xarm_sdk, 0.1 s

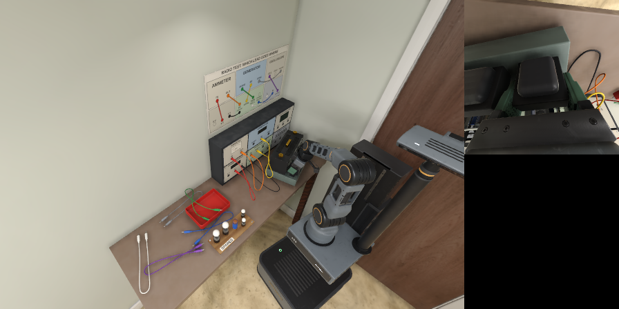R -25 -320 101, 15 -29 -95, 89 46 0, 66. Base. Camera 767 245 1039, -40 -61 -68, -84 54 1
arm.set_servo_cartesian([-25.2, -320.2, 101.3, -180.0, 18.8, 117.4])
arm.set_gripper_position(597)
base.move(0.0, 0.0, 0.0)

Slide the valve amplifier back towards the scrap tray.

arm.set_servo_cartesian([-25.5, -318.0, 102.2, -179.3, 18.8, 119.0])
arm.set_gripper_position(517)
base.move(-0.2, 0.0, 0.0)
